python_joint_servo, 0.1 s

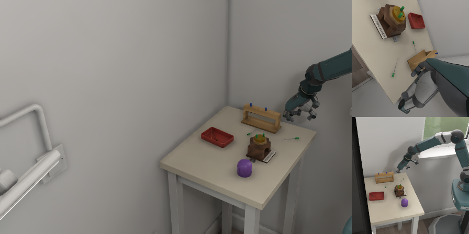R joints 14 19 107 29 -49, 566 -139 79, -12 -44 -89, 85 42 -32, 34, tips 16 14 111, 15 82 116, 6 43 74. Torso joints 473. Camera -292 991 923, 72 -46 -51, -56 -82 -5
arm.servo_j([0.238, 0.334, 1.866, 0.502, -0.859])
arm.gripper.move(0.034)
arm.move_thumb(0.016, 0.014, 0.111)
arm.move_index(0.015, 0.082, 0.116)
arm.move_middle(0.006, 0.043, 0.074)
torso.move(0.473)

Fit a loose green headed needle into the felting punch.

arm.servo_j([0.263, 0.304, 1.961, 0.351, -0.505])
arm.gripper.move(0.020)
arm.move_thumb(0.017, 0.025, 0.107)
arm.move_index(0.016, 0.072, 0.108)
arm.move_middle(0.006, 0.044, 0.075)
